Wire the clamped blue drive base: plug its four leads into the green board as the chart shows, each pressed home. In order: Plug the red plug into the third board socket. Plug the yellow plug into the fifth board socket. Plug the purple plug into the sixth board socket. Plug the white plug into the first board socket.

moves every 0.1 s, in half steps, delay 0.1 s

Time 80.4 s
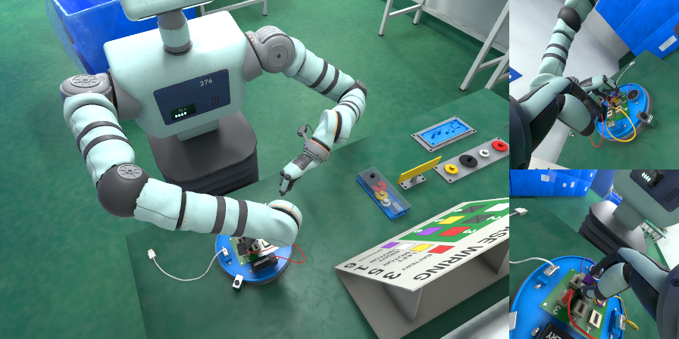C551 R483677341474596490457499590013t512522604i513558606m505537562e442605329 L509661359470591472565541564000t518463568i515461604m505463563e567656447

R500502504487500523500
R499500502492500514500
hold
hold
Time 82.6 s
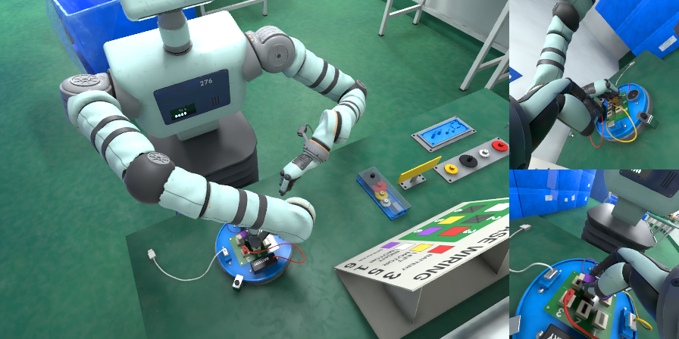C551 R484678341463592484458499591004t512527605i513549606m506537559e448606334 L509661359470591471565541564000t518463568i515461604m505463563e567656447

hold
Rm500500497
hold
hold
Rm500500498
hold
hold
Rm500501498
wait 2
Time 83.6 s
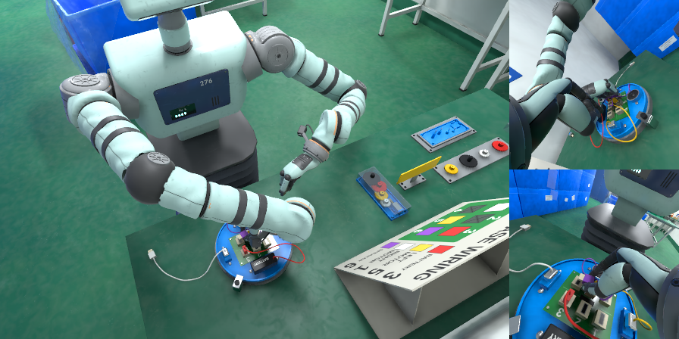C551 R484678341463592483458499591005t512526605i513549606m506538553e448606334 L509661359470591471565542564000t518463568i515461604m505463563e567656447

hold
hold
hold
hold
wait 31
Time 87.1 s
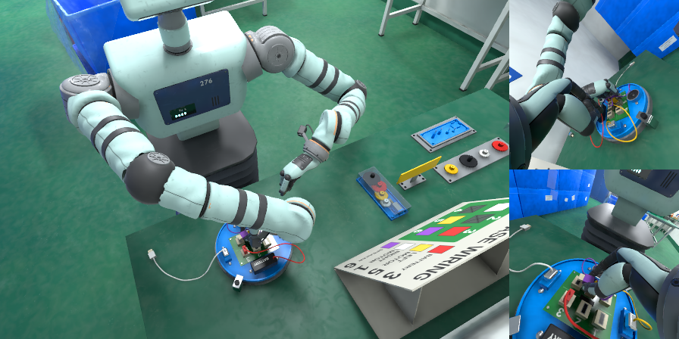C551 R484678341463592483458499591005t512526605i513549606m506538553e448606334 L509661359470591471565542564000t518463568i515461604m505463563e567656447

hold
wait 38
R494496504
R493496506
R495498506
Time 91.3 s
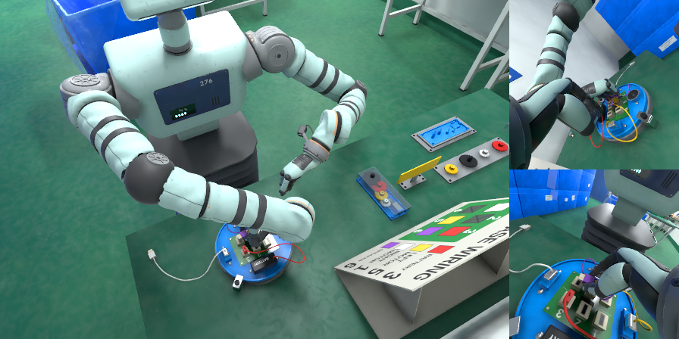C551 R483678342464592483458500591005t512526605i513549606m506538553e447606333 L509661359470591471565542564000t518463568i515461604m505463563e567656447

R494498508
R494496508
R494496508
R494494508
